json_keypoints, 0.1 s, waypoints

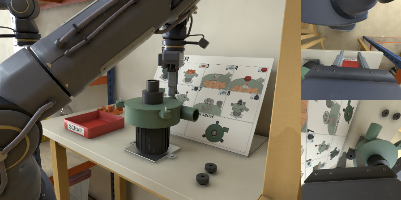R 567 -107 165, 0 0 -100, -87 -49 0, 26. L 255 163 180, 0 0 -100, 0 100 0, 42. Base. Camera -8 -564 304, 70 68 -23, 69 -72 0
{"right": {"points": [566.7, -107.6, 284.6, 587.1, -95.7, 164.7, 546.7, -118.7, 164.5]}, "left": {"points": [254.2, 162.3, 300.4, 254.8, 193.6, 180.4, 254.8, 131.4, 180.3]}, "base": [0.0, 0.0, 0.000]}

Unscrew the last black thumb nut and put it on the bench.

{"right": {"points": [567.4, -108.1, 285.8, 574.2, -100.5, 165.8, 560.2, -114.8, 165.8]}, "left": {"points": [254.7, 162.1, 300.3, 254.6, 193.2, 180.3, 254.6, 131.0, 180.3]}, "base": [0.0, -0.1, 0.000]}
